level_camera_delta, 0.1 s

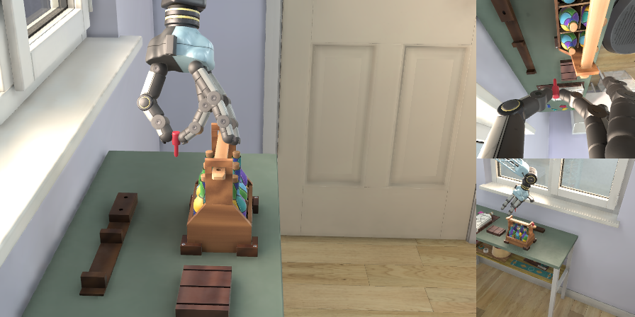R -103 428 1023, -5 90 -43, 98 -4 -19, 8, tips 0 -17 175, 30 95 176, 0 15 177, -30 98 176. Base. Camera 670, 0 42 91, 100 -1 0

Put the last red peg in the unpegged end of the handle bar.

R547503482499486499492t500520491i500499500m500469483r500499500 B500500500
